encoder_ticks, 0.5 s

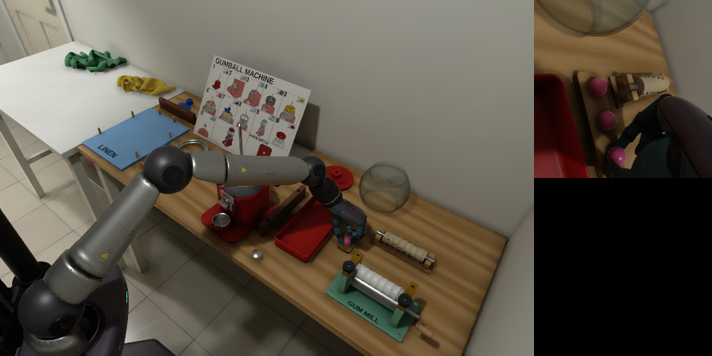R joints -32 58 -25 53 -17 48 37, 742 153 26, -6 -31 -95, 98 -21 0, 8, tips 15 30 124, 16 62 125, 6 43 73, -10 40 65, -21 39 59. Torso joints 534. Base. Camera 416 -434 823, 13 73 -67, 99 -17 0
1682,2709,1765,2656,1857,2597,2473,8,15,30,124,16,62,125,6,43,73,-10,40,65,-21,39,59,534,0,0,2048

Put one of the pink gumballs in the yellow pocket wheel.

1684,2696,1767,2649,1858,2614,2462,0,16,44,120,18,47,121,6,43,67,-9,40,59,-20,39,54,534,0,0,2048
